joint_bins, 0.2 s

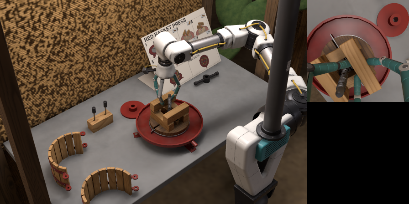R joints 103 31 -89 111 97 -92 139, 554 -45 163, 3 0 -100, 51 -86 2, 33, tips 0 -22 198, 24 13 200, -18 9 198. Torso joints 313. Base. Camera -540 884 1422, 59 -47 -66, -63 -78 -1

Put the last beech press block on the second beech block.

126 128 126 130 124 129 131 27 128 128 128 128 128 128 128 128 128 128 128 128 128
